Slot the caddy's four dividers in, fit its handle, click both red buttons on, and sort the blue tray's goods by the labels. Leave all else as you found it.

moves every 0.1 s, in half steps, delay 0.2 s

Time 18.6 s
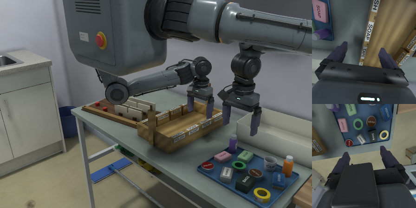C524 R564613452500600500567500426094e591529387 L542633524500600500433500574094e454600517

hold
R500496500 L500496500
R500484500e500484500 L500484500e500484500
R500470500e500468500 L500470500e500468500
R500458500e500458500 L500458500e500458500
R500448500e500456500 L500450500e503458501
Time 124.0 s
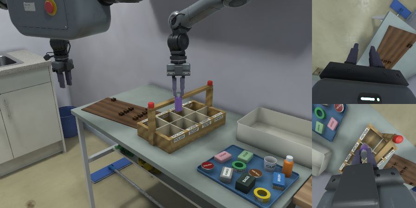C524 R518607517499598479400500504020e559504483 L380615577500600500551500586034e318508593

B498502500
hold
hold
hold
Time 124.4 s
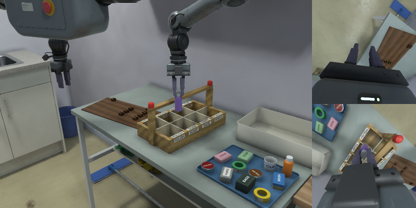C524 R517607517499598479400500504020e558504483 L379615577500600500551501586034e317508593

hold
hold
R499484503503498501500
R499464507507492501500e504470489
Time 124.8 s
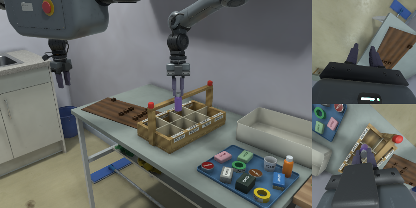C524 R517607517499598479400500504020e559504483 L379615577500600500551500586034e317508593

R493446519511482499500e504452498
R482438533513470500500e500454509
R462458546512458501500
R444484559508448503500e478476581
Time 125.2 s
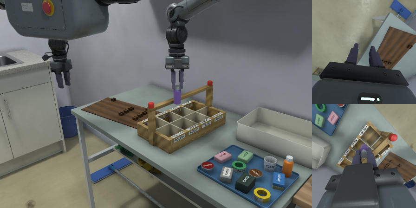C524 R515597521501599487400500490020e559496482 L379615577500600500551501586034e316508593

R435500564504442503500e465474605
R437508563503442501500e461490600
R435530546500450500500e456516594
R436552528497460499500e448534591
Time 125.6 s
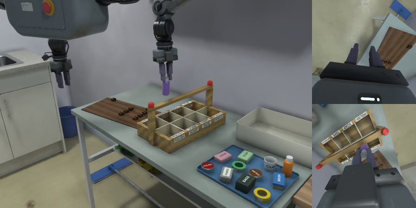C524 R503595534504600492413500450020e552492502 L379615577500600500551500586034e317508593

R446576503496476495500e448548577
R458590482492490493500e453568560
R467594471489498492500e450576550
R472590473491500491500
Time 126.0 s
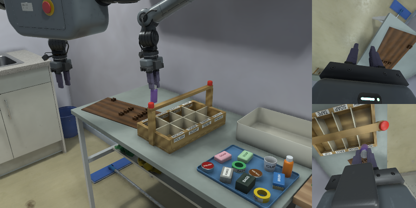C524 R491611536510599489425500434020e541503520 L379615577500600500551501586034e317508593

R483570482e470562516
R494546492499500498500e488544499
R502522499
hold
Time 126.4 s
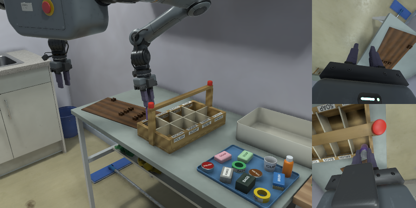C524 R486627532514598484425500434020e534516524 L379615577500600500551501586034e317508593

hold
hold
hold
hold
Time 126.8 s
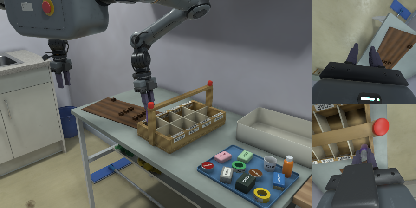C524 R487627532514598485425500434020e534517524 L379615577500600500551500586034e317508593

hold
R501512497500502500500
R504526494
R502542495
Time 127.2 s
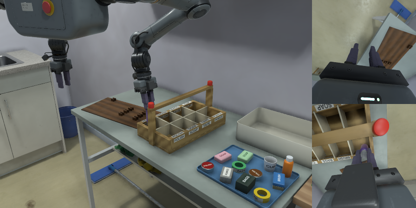C524 R487628532514598484425500434020e534517524 L379615577500600500551500586034e317508593

R502552499
R500556500
R500550500500500500500
R500534500
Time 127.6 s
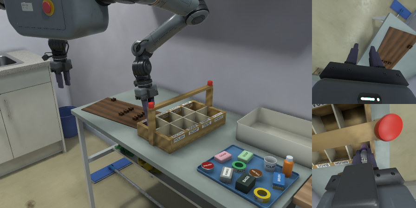C524 R487639531514598484424500434020e532524523 L379615577500600500551500586034e317508593

R500518500500500500510e498520492
R500508500500500500509
hold
hold
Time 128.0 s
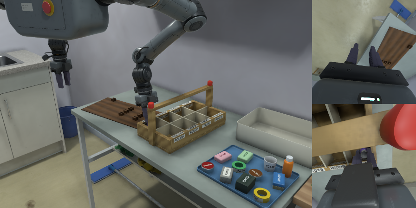C524 R487644531514598484424500435023e530529522 L379615577500600500551501586034e317508593

hold
hold
hold
hold
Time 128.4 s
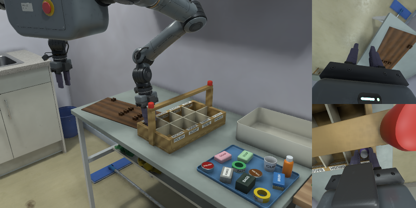C524 R487644531514598484424500435029e530529522 L379615577500600500551500586034e317508593

R500484500
R501462502
R501436513503500501500
R503416521504500505500
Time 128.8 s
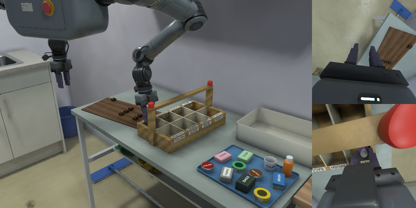C524 R487640531514598484424500435029e532526522 L379615577500600500551500586034e316508593

R519404526508500507500
R536402530511500510503
R551406525512502512500
R564416514511504510500
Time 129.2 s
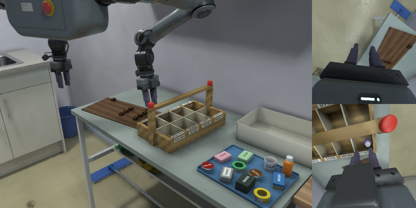C524 R491620537509599491424500435029e541512517 L379615577500600500551500586034e316508593

R583444494507508506500
R598474474501512502500e548468405
R605492460497514499500e541476403
R606502453497514499500e530486404
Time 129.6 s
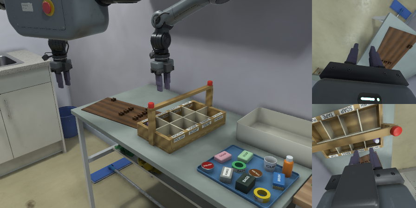C524 R508607536503600496421500439032e554501497 L379615577500600500551500586034e316508593

R601510446496514497500e525494407
R595516440496514497500e517498410
R590522433496514497500e510510409
R589524430496514497500e504518410
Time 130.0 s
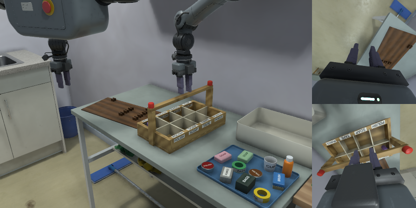C524 R531609524504600493415500448032e560499477 L379615577500600500551500586034e317508593

R588524428495516498500
R589524430496516500500
R589526430497514499500
R587526431496514497500
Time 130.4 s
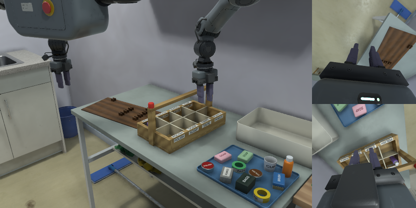C524 R550614509503599489409499458032e560502458 L379615577500600500551500586034e316508593

R587524431496514497500
R587524431496514497500
R588524428495514498500
R586524429495514498500
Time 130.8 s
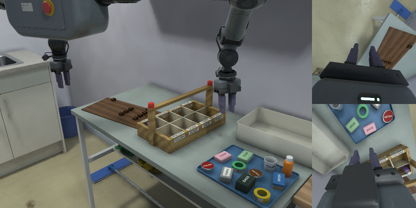C524 R570620493503599486405499468032e559503448 L379615577500600500551500586034e316508593

R587524431496514497500
R587524431496514497500
R587524431496514497500
R587524431496514497500
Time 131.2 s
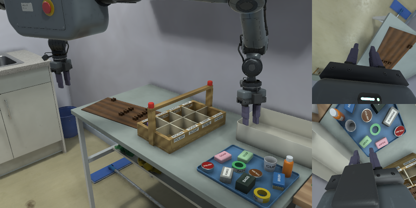C524 R589625478503598483402499479032e558505446 L379615577500600500551500586034e316508593

R585524431497514499500
R577522437497512499500
R558516453496508497500
R537510471496506497500
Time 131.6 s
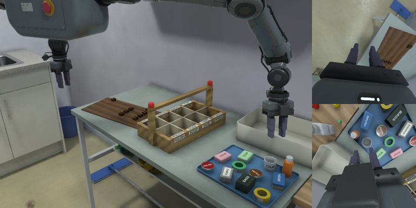C524 R607631463501598480401499489032e558510452 L379615577500600500551500586034e317508593

R518504487
hold
hold
hold
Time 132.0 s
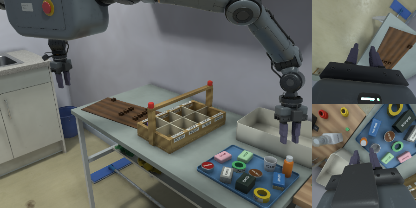C524 R612632459502598479400500492032e558513455 L379615577500600500551500586034e317508593

hold
hold
hold
R501510493
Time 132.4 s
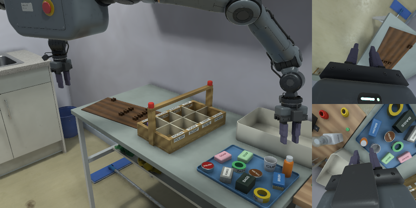C524 R612632459502598479400500492032e558513455 L379615577500600500551500586034e317508593

R501522484
R500538476
R502550475502500499500
R501552484
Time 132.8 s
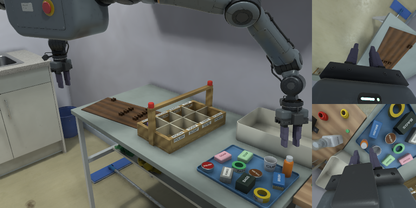C524 R612637456502598479400500492032e558517456 L379615577500600500551500586034e317508593

R500542496
R501528502500500500500
R500516500
hold
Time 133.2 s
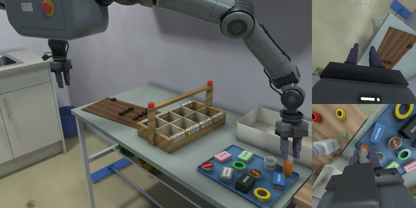C524 R612646454502598479400500492032e556525461 L379615577500600500551500586034e317508593

hold
R501500502500500500485
hold
hold
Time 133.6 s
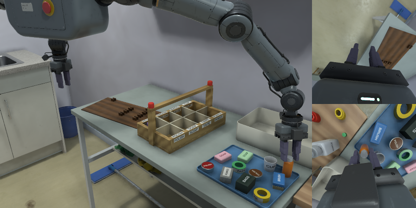C524 R612647454502598479400500492032e555526461 L379615577500600500551500586034e317508593

hold
hold
hold
R500482500500500500496
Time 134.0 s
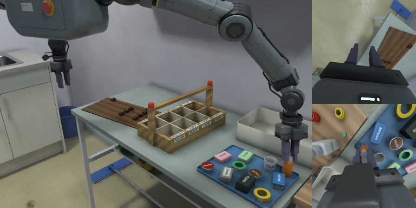C524 R612647454502598479400500492020e555526461 L379615577500600500551500586034e317508593

R500460500
R503432496
R498410501
R485400511501498502500
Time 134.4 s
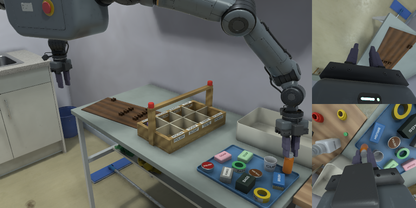C524 R612638454502598479400500492020e558518456 L379615577500600500551500586034e316508593

R466406527501494502500
R441432548503490501500
R421460568504488503500
R411472575504486503500
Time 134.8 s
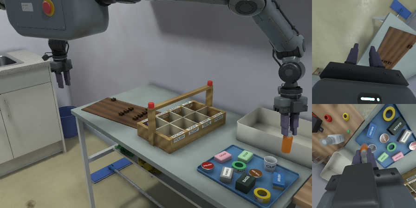C524 R605619460503598481401501487020e556504440 L379615577500600499551501586034e317508593

R412474577504486503500
R411474575504486503500
R411476575504486503500
R411476575504486503500
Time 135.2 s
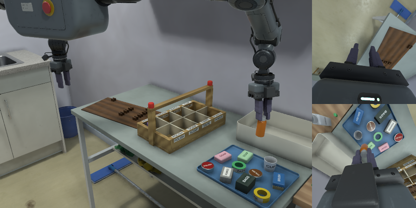C524 R586613476504599484403500477020e555502435 L379615577500600500551501586034e317508593

R414474576504486503500
R412474577504486503500
R411476575504486503500
R413476574504486503500e516494552
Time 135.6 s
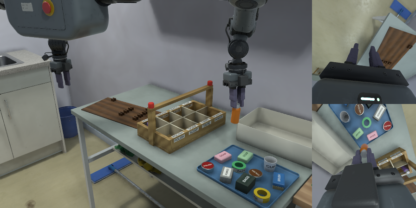C524 R567607493504599487406499466020e556502439 L379615577500600500551500586034e317508593

R413474574505486502500
R412472577505486502500
R411476573504486503500
R411476575504486503500e509494589
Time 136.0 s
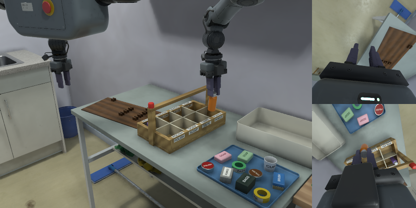C524 R547602509504599491410500456020e559501452 L379615577500600500551500586034e317508593

R411476575503486501500e506480601
R410476571503486501500e498474609
R405482567504486503500e487472610 Le500500500
R400490560504486503500e482480608
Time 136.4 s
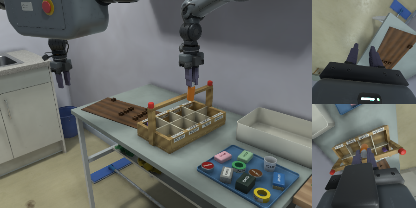C524 R527596525504600493415500447020e560498474 L379615577500600500551501586034e317508593

R397496553504486503500
R396512547501486502500
R406534540497486499500e452520613
R434568524493492494500e443520609
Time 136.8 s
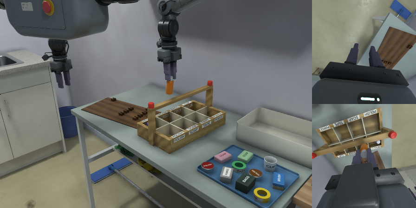C524 R505596537504600495422500438020e554497498 L379615577500600500551501586034e317508593

R465596505489496490500e438542593
R485606496488498488500
R492600493489500490500
R497576495492500493500e470560521
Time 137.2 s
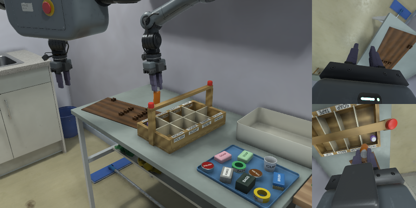C524 R495615540510599488424500435020e541506519 L379615577500600500551501586034e317508593

R501548497e486540504
R502522499e496520497
R502506499e501506497
hold
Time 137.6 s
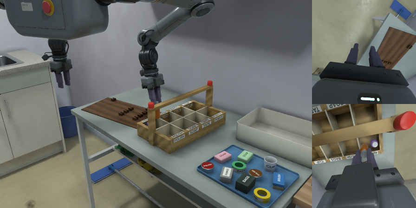C524 R494627539514598484424500435020e537516521 L379615577500600500551501586034e317508593

hold
R500500500
hold
hold
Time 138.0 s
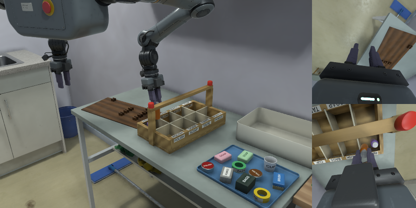C524 R495627539514598485424500435020e537516521 L379615577500600500551501586034e317508593

R501512497
R504526494
R502542495
R501552497
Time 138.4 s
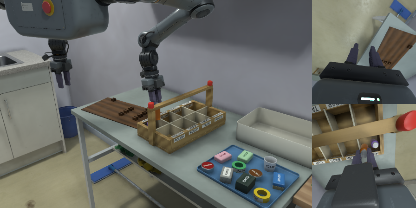C524 R495630538514598484424500435020e537517521 L379615577500600500551500586034e317508593

R500556500
R500552500
R500536500
R500518500500500500510
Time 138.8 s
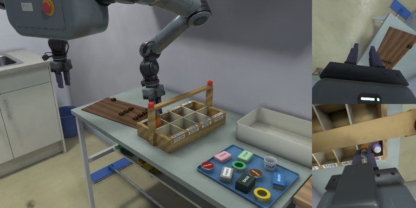C524 R495641538514598484424500435020e533525521 L379615577500600500551500586034e317508593

R501506502500500500509
R500502500
hold
hold
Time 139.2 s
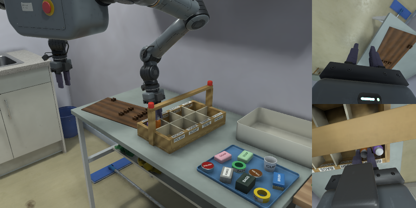C524 R495644538514598484424500435020e533526521 L379615577500600500551500586034e317508593

hold
hold
hold
R500482500
